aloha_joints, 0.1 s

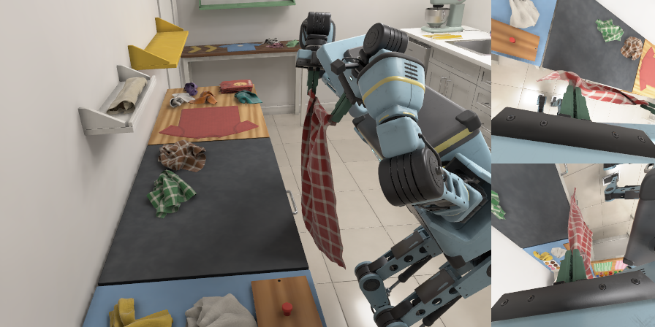R joints 165 42 -73 102 132 -95 172, 376 -127 1215, 16 42 -89, -99 11 -13, 2. L joints 158 36 -55 105 -64 111 -90, 372 139 1234, 38 -27 -88, 3 -95 30, 2. Torso joints 305. Base. Camera 646 1059 1600, -4 -88 -46, -100 7 -4
[2.759, 0.620, -0.954, 1.832, -1.112, 1.943, -1.568, 0.02, 2.884, 0.740, -1.278, 1.787, 2.303, -1.665, 3.005, 0.02, 0.305, 0.000, 0.000, 0.000]

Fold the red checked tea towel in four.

[2.700, 0.669, -0.974, 1.954, -1.113, 1.885, -1.531, 0.00, 2.900, 0.791, -1.386, 1.899, 2.308, -1.569, 3.001, 0.00, 0.305, 0.000, 0.000, 0.000]
